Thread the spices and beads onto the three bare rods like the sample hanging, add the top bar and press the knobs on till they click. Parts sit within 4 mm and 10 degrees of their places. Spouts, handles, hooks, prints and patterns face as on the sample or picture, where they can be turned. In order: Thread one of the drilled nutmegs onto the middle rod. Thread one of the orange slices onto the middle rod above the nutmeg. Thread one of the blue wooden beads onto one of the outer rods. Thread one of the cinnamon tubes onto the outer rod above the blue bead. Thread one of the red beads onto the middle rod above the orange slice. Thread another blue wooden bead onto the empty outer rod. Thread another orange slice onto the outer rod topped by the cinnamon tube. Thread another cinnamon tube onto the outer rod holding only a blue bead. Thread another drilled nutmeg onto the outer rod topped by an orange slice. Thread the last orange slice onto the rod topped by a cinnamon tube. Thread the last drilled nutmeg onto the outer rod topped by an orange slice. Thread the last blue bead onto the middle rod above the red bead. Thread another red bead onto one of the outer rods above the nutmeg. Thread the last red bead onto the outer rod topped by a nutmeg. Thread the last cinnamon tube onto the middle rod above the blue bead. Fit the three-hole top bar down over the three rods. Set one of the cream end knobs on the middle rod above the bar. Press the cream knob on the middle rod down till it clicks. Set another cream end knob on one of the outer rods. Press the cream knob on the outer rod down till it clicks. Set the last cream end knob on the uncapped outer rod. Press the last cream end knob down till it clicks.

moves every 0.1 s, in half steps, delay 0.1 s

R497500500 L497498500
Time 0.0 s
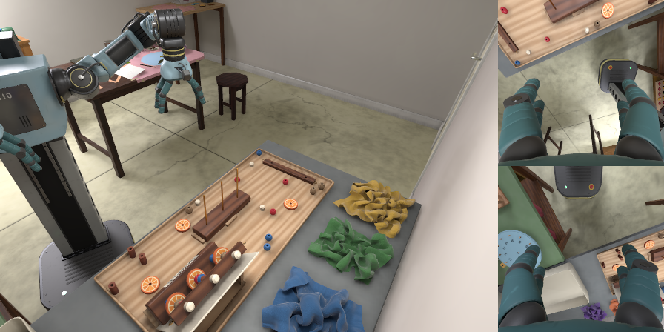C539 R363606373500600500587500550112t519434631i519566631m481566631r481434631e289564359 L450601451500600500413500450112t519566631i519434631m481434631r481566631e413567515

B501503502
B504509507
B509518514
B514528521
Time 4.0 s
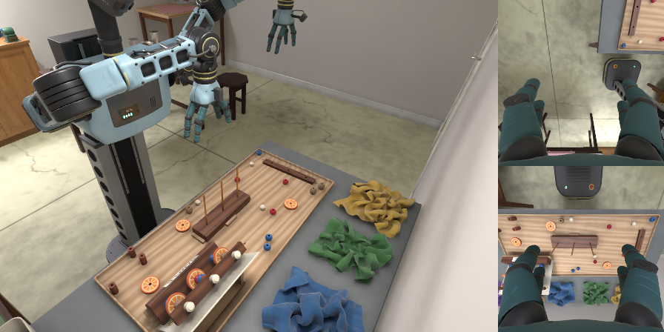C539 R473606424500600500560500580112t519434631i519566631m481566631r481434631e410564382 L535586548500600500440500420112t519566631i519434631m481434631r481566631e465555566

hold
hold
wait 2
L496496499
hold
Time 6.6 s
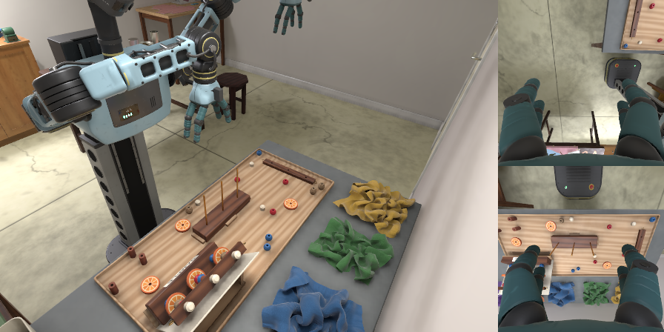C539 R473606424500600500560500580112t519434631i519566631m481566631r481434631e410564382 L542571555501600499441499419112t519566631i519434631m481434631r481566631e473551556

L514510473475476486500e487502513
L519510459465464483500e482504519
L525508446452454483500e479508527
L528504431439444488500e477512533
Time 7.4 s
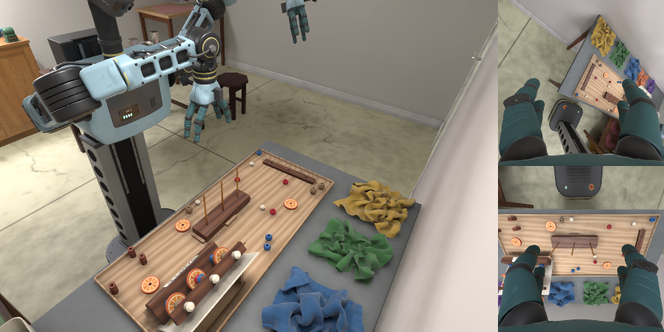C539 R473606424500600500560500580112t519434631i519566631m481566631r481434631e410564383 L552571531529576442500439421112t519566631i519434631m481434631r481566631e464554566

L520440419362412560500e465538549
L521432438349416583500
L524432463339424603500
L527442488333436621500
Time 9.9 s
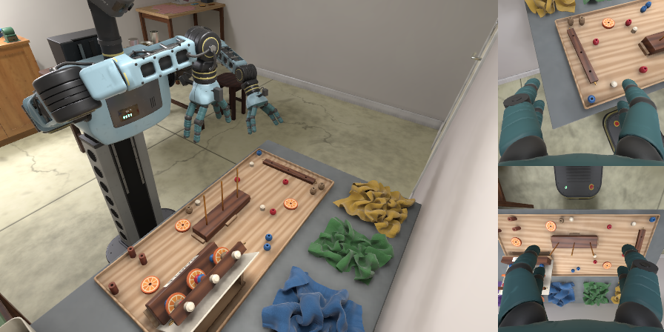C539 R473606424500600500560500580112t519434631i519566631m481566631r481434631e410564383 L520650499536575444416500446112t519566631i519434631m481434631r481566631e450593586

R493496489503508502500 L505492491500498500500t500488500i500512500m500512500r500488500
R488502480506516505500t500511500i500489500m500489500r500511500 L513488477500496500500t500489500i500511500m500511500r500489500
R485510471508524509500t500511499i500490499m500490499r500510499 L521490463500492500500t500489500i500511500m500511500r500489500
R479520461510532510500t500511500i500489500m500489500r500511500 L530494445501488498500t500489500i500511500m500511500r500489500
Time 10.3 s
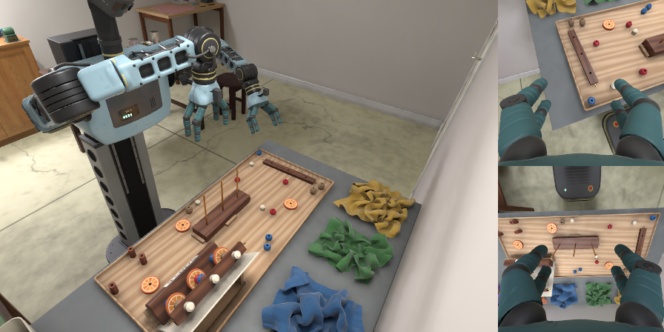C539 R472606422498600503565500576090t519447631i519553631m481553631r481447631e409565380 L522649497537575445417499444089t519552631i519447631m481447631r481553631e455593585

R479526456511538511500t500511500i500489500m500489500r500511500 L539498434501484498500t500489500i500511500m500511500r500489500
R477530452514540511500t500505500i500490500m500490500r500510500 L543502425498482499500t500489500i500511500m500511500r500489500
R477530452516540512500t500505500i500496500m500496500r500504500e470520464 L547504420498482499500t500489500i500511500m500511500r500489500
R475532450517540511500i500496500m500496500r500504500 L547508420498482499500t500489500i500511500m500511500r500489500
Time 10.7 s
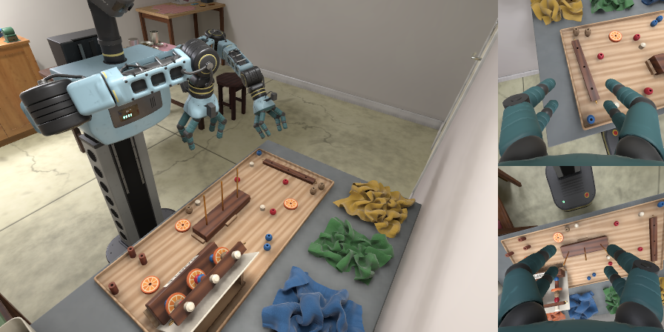C539 R469611414492599512581500558067t519459631i519542631m481542631r481458631e404569374 L530649485542575449423499436064t519539631i519459631m481459631r481541631e472595578

R475532450515540509500t500504500i500495500m500495500r500505500 L547508420500480497500t500489500i500512500m500512500r500488500
R475532450517540508500t500501500i500498500m500498500r500502500 L547512420500480497500t500495500i500511500m500511500r500489500
R476534449518540506500t500504500i500494500m500494500r500506500 L547512420500480497500t500495500i500505500m500505500r500495500
R476536449518540506500t500499500i500501500m500501500r500499500 L547514420500482500500i500502499m500502499r500498499
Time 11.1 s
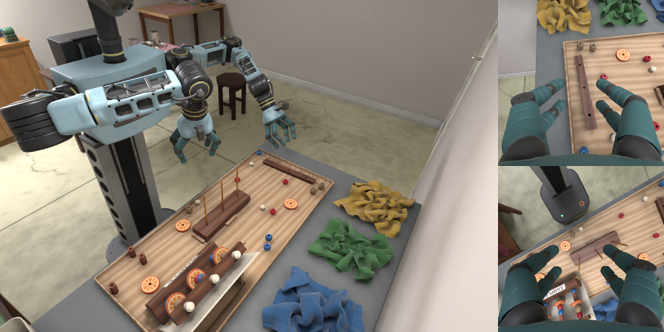C539 R465617405491597525594500535060t519462631i519538631m481538631r481462631e396574366 L539651470548575454431500428041t519528631i519471632m481471632r481529632e488599565

R475536448519540505500t500499500i500501500m500501500r500499500 L547516420500482500500t500493498i500507498m500507498r500493498e564514411
R475536448518540504500 L547516420501482498500t500499500i500502500m500502500r500498500e557514407
R475536448519540502500 L549518421500482497500e549512404
R474538449517540501500 L547520423500482497500
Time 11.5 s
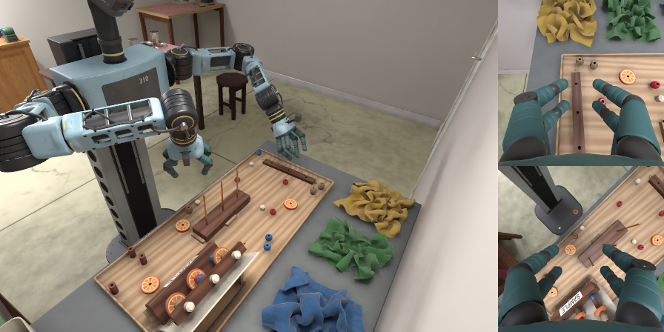C539 R461624396496593537600500510061t519461631i519538631m481538631r481462631e386581360 L549654456552575460440500420032t519524631i519475631m481475631r481525631e499602548

R474538449518540499500 L546522424498482499500t500501500
R472538448518540499500 L542526429501482498500
R473538446518540496500e437526486 L539526434501484498500
R473538446518540496500 L532524446500488497500
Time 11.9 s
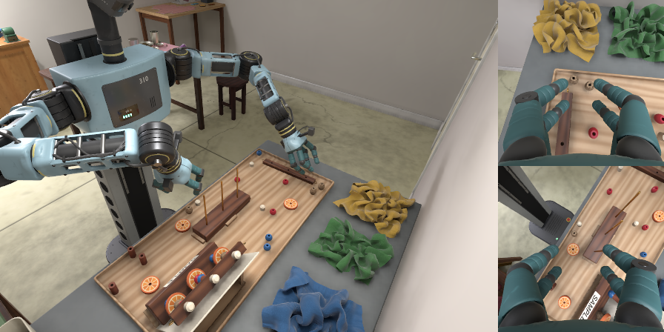C539 R457631386508587548599500484061t519461631i519539631m481539631r481461631e374587357 L558659442557575466449500414035t519525631i519474631m481474631r481526631e504605531

R472540448516540495500 L524524460498490499500
R472540448518540494500 L514522475
R471540449516540492500 L509516485498496499500
R471542449516540492500 L505510494
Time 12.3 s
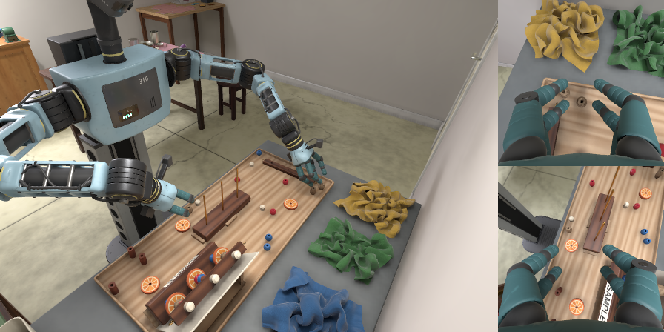C539 R453638376524581554591500459061t519461631i519539631m481539631r481461631e362592356 L562663435559575469454500411035t519525631i519474631m481474631r481526631e505607522

R471542447515540491500 L503506500
R471544447514540488500 L499504502
R471544449514540488500
R471544449513540487500
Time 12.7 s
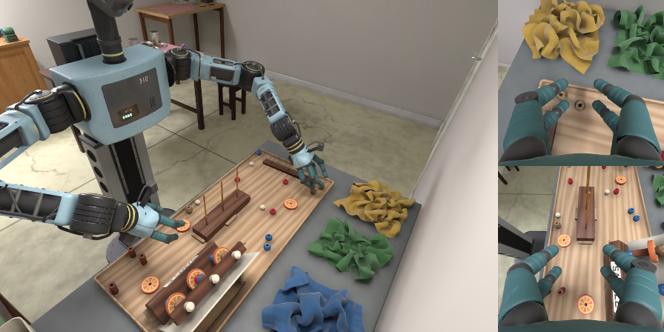C539 R448646366543573553578500437061t519461631i519539631m481539631r481461631e350597357 L563665434559575469454500411035t519525631i519474631m481474631r481526631e505608522

R471544449513540487500
R469548448511540486500
R470550451509540485500
R472548455508538486500
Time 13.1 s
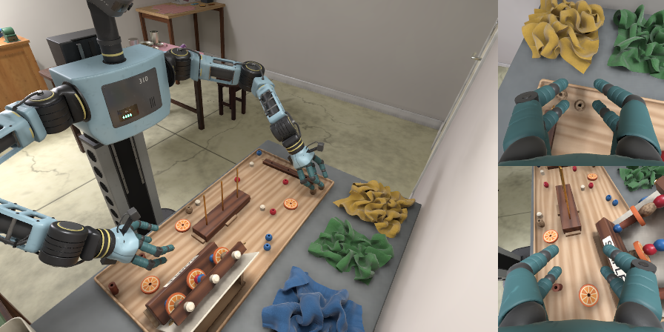C539 R443655356561565546560500420061t519461631i519539631m481539631r481461631e340600361 L563665434559575469454500411035t519525631i519474631m481474631r481526631e505608522

R472546461507534488500
R478540470506526489500
R484534478502520491500
R491524488501512496500
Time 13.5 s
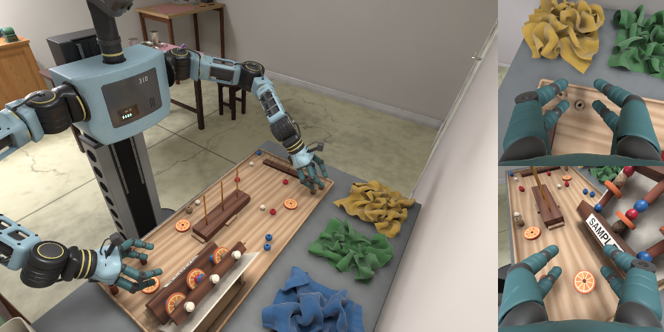C539 R439663349574557535543501410061t519461631i519539631m481539631r481461631e336601363 L563665434559575469454500411035t519525631i519474631m481474631r481526631e505608522

R495514494500506497500
R497506500
hold
hold
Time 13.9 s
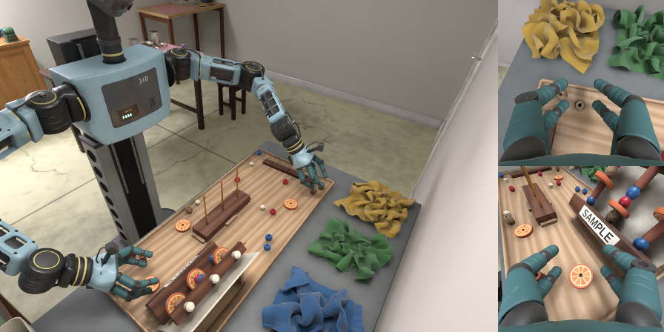C539 R439666348576556532539500408061t519461631i519539631m481539631r481461631e336601363 L563665434559575469454500411035t519525631i519474631m481474631r481526631e505608522

hold
hold
hold
R499496504 L502498504
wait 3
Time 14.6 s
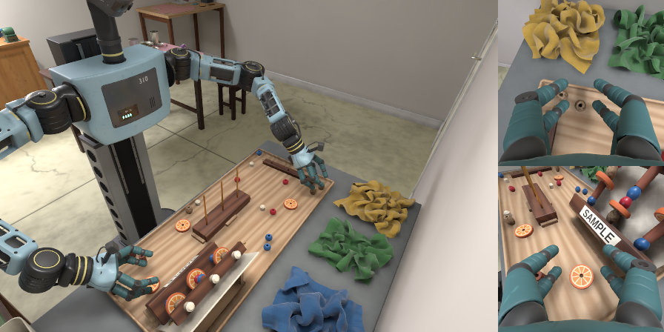C539 R439665348576556532539500408061t519461631i519539631m481539631r481461631e335601363 L563665434559575469454500411035t519525631i519474631m481474631r481526631e505608522

L500510503i500501500m500501500r500499500
L502522504t500496499i500507498m500507498r500493498e501500493
L502532504t500499500i500501500m500501500r500499500e499506492
L500534503t500495499i500507498m500507498r500493498
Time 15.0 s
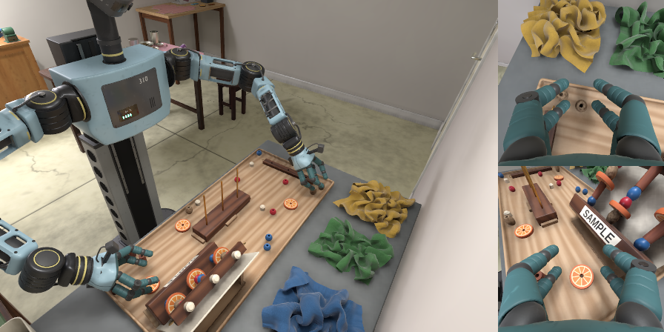C539 R439666348576556532539500408061t519461631i519539631m481539631r481461631e335601363 L564668434559575469454500411030t519523631i519478631m481478631r481522631e505608521

L498534503t500500501i500499500m500499500r500501500
L498526503
L499518502
L499510502t500501500i500498501m500498501r500502501
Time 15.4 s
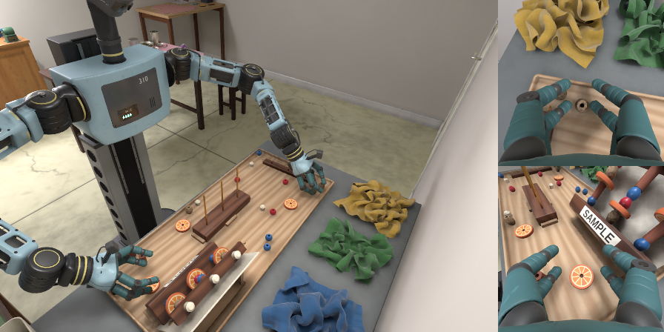C539 R439665348576556532539500408061t519461631i519539631m481539631r481461631e335601363 L564673434559575470454500411030t519523631i519477630m481477630r481523630e504611520

L499504502
hold
hold
Lt500495500i500505500m500505500r500495500
L498498499
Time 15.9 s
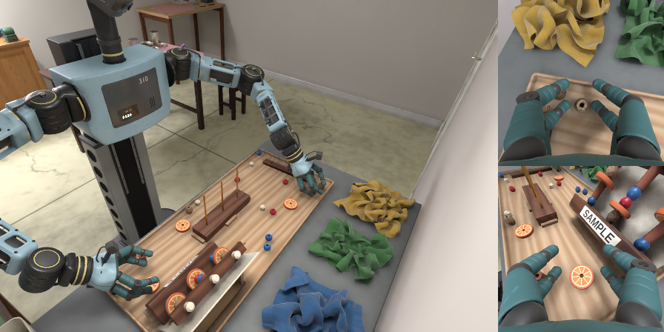C539 R439665348576556532539500408061t519461631i519539631m481539631r481461631e335601363 L564674434559575469454500411030t519523631i519477631m481477631r481523631e504611520

Lt500495500i500505500m500505500r500495500
Lt500498499i500503499m500503499r500497499
Lt500496498i500506498m500506498r500494498
Lt500497499
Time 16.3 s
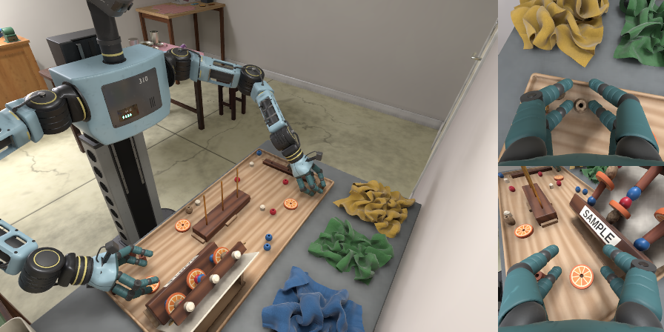C539 R439665348576556532539500408061t519461631i519539631m481539631r481461631e335601363 L564674434559575469454500411020t519518630i519482631m481481631r481519631e504611520

Lr500495499
L498498503t500499500i500502500
L496490502
L488478499
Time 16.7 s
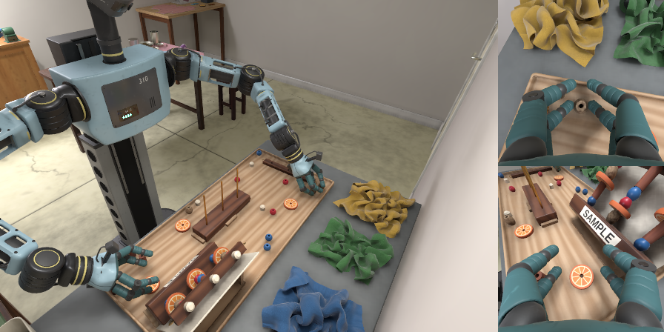C539 R439665348576556532539500408061t519461631i519539631m481539631r481461631e335601363 L563674434559575469454500411013t519515630i519486630m481482631r481518631e504611520

L469464491500504500500
R499498502 L447452484500506500500
L423442475500510500500e504478508
L407436470500512500500e505472504
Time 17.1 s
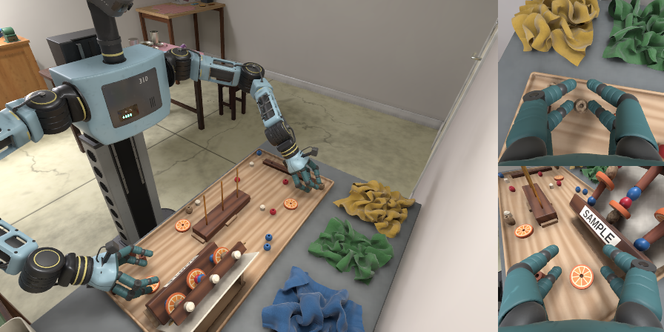C539 R439665348576556532539500408061t519461631i519539631m481539631r481461631e335601363 L555666431558574467451500413013t519515630i519486630m481482631r481518631e505608522

L396436467502514501500
L395436466502514501500
L393438465502514501500
L391440464500514500500
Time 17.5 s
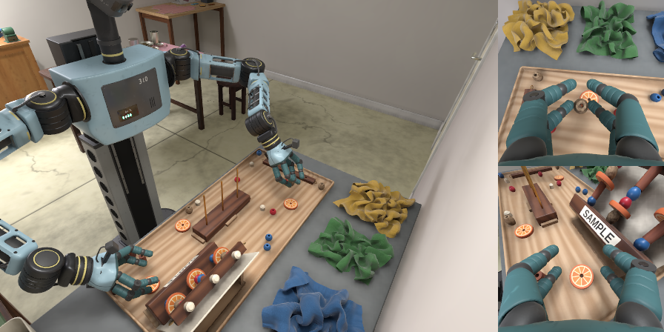C539 R439665348576556532539500408061t519461631i519539631m481539631r481461631e335601363 L534653423555575462443500418013t519515630i519486630m481482631r481518631e505604521

L389442464500514500500e502480468
L389442464500514500500e500476457
L387444463500514503500e500476454
L387446463500516503500
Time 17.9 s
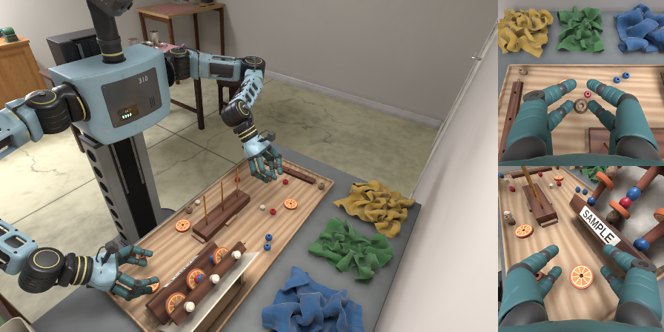C539 R438666348576556532539500408061t519461631i519539631m481539631r481461631e335601363 L516643417552575458437500422013t519515630i519486630m481482631r481518631e506600515

L386448464500516500500e493504441
L387452466500514500500e487522432
L395460466500514500500e484524432
L407468470499512502500
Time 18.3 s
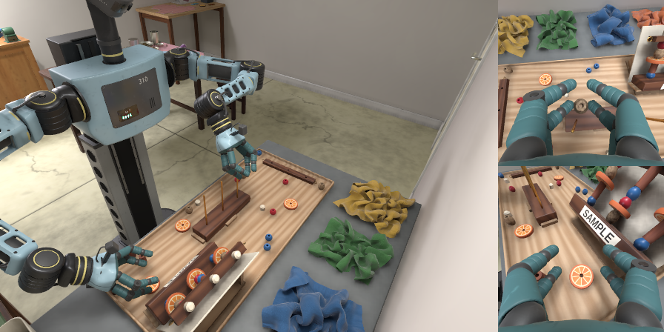C539 R438665348576556532539500408061t519461631i519539631m481539631r481461631e335601363 L495635410548575454430501429013t519515630i519486630m481482631r481518631e504602503

L426480478499510502500
L447494484
L471502492500504500500
L487506497e494512488
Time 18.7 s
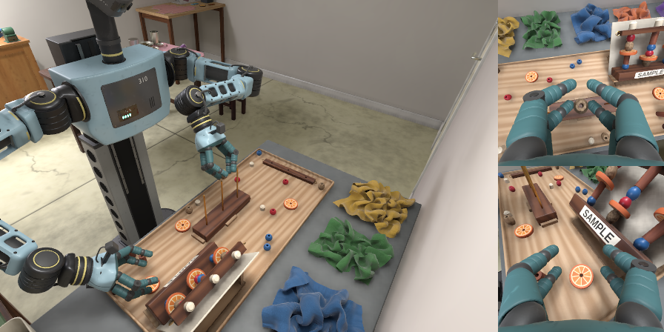C539 R438666348576556532539500408061t519461631i519539631m481539631r481461631e335601363 L484633406545575452427500432013t519515630i519486630m481482631r481518631e502603495

Le496512495
hold
hold
R502510504t500501500i500499500m500499500r500501500 L499502502
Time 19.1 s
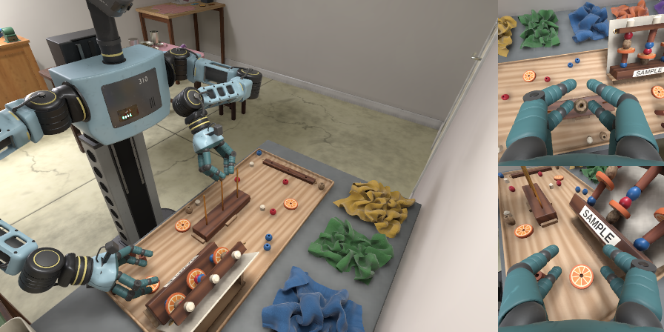C539 R439665348576556532539500408061t519461631i519539631m481539631r481461631e335601363 L484633405545575451426500432013t519515630i519486630m481482631r481518631e501604495

R505522504t500504500i500494500m500494500r500506500 L499506502
R505532504t500501500i500499500m500499500r500501500 L499510502
R500534503t500504499i500494499m500494499r500506499 L499516502e497522500
R500532503t500500499i500501500m500501500r500499500 L499526502e494538501
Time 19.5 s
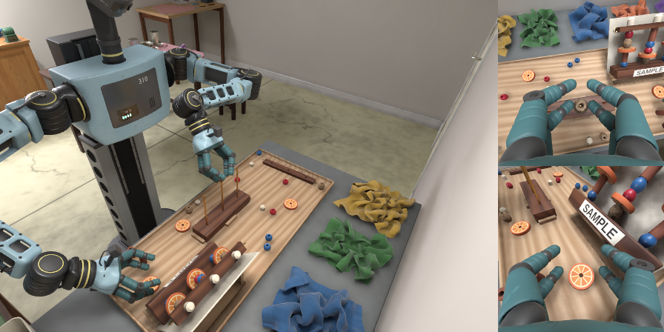C539 R439671348576556533539500408056t519463631i519536631m481536631r481464631e338603362 L484635405545575451426500432013t519515630i519486630m481482631r481518631e501606495

R499526502t500500501 L500538503e490554503
R500518503t500499500i500502500m500502500r500498500 L499556504e485570506
R499510502 L499570504e480582512
L499578504e473586515
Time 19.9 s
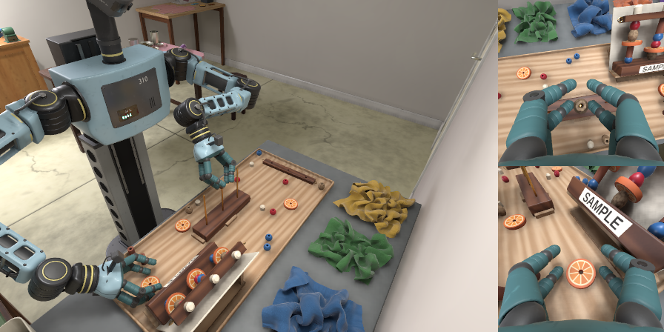C539 R439675348576556532539500408056t519464631i519536631m481536631r481464631e339604361 L484645405545575451426500432013t519515630i519486630m481482631r481518631e499618496

L500578503e469584517
L499578502e465582519
L498576503e461578521
L499564504e464564520
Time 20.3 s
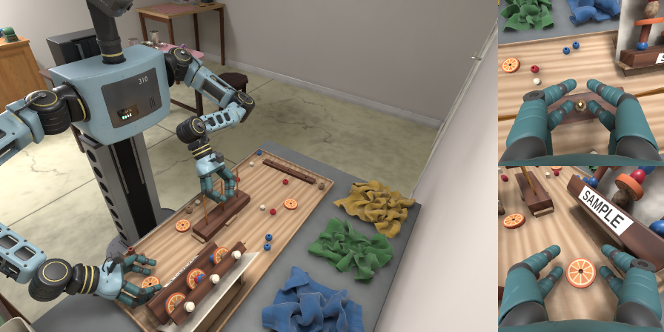C539 R439675348576556532539500408056t519464631i519536631m481536631r481464631e339604361 L484659405545575451426500432013t519515630i519486630m481482631r481518631e493633499

L499548504e468550515
L499530504e476536512
L498518503e482524506
L499508502e490514503
